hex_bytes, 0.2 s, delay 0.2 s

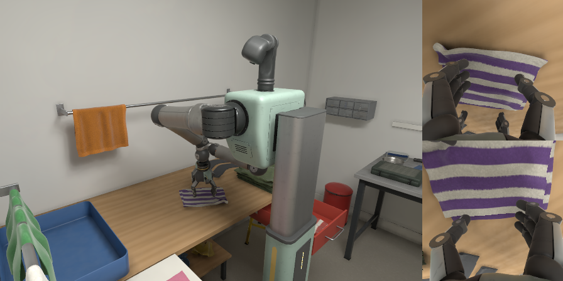R -48 706 1411, -2 100 -5, -99 -3 -12, 84, tips 0 -52 145, 23 50 147, 0 50 147, -23 50 147. L -36 707 1268, 3 100 3, -98 4 -21, 84, tips 0 51 146, 23 -51 147, 0 -51 147, -23 -50 147. Base. Camera 1550, 0 30 95, 100 -1 0

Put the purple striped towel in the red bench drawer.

8008008008067F67FC54F8008008008008008008008008008008008007F97FA7F98067FC80953B800800800800800800800800800800800800800800800
